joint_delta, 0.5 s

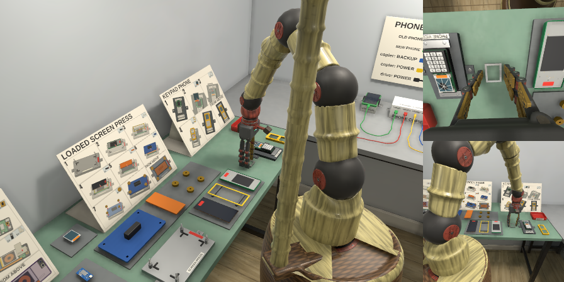R joints 1 21 32 94 0 32 -40, 573 -5 872, -1 0 -100, -64 77 0, 54. Torso joints 244. Base. Camera -558 570 1749, 80 -29 -53, -34 -94 0

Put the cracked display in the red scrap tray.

R525510461458484586487494 B500500500
